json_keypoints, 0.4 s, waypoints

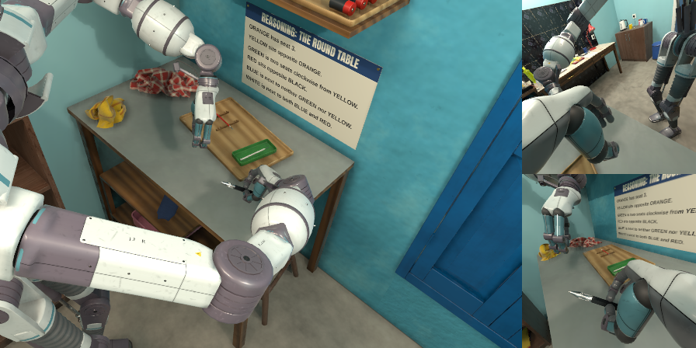R 584 195 87, -57 21 -79, 32 95 2, 0, tips 25 43 134, 30 69 136, 8 56 79. L 448 368 184, -20 -2 -98, -8 100 0, 41, tips 21 -27 153, 33 -88 154, 9 -89 154. Base. Camera 368 -681 1110, 20 67 -72, 98 -20 8
{"right": {"points": [652.1, 168.9, 182.3, 580.6, 185.1, 86.7, 587.1, 204.0, 87.2], "thumb": [24.5, 42.8, 133.8], "index": [29.5, 68.6, 136.4], "middle": [8.4, 56.0, 78.8]}, "left": {"points": [471.9, 370.6, 301.3, 446.0, 398.7, 183.6, 450.9, 338.2, 183.7], "thumb": [21.2, -27.2, 153.3], "index": [33.4, -88.2, 154.4], "middle": [9.3, -88.5, 154.2]}, "base": [0.0, 0.0, 0.000]}

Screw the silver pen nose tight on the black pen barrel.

{"right": {"points": [619.4, 197.6, 176.6, 587.7, 185.0, 61.1, 585.6, 204.9, 61.3], "thumb": [25.6, 53.8, 128.7], "index": [29.7, 57.2, 129.4], "middle": [8.4, 56.0, 78.7]}, "left": {"points": [471.7, 370.7, 301.7, 446.0, 398.7, 183.9, 450.9, 338.3, 184.1], "thumb": [21.1, -27.1, 153.2], "index": [33.3, -89.1, 154.4], "middle": [9.3, -88.8, 154.2]}, "base": [-0.1, 0.0, 0.000]}
